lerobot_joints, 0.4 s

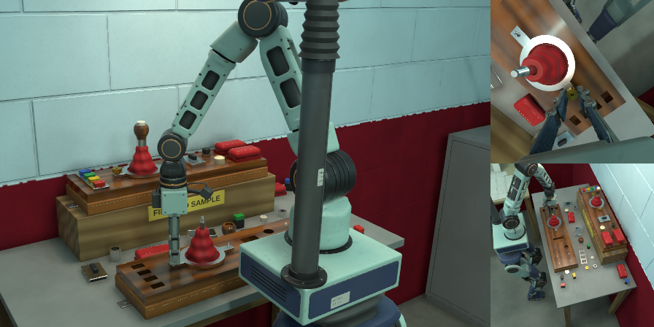R joints -9 25 29 131 -23 29 172, 320 204 98, -1 1 -100, -90 43 1, 24. Torso joints 399. Base. Camera -785 778 751, 77 -55 -32, -57 -82 3
{"j1.pos": -8.9, "j2.pos": 24.6, "j3.pos": 29.0, "j4.pos": 131.1, "j5.pos": -23.2, "j6.pos": 29.2, "j7.pos": 171.6, "grip.pos": 18, "t1.pos": 398.5, "forward.pos": 0.0, "left.pos": 0.0, "turn_left.pos": 0.0}

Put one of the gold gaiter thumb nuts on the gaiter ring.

{"j1.pos": -42.8, "j2.pos": 22.5, "j3.pos": -8.3, "j4.pos": 131.6, "j5.pos": 6.9, "j6.pos": 27.0, "j7.pos": 172.6, "grip.pos": 14, "t1.pos": 399.1, "forward.pos": -0.1, "left.pos": -0.1, "turn_left.pos": 0.0}
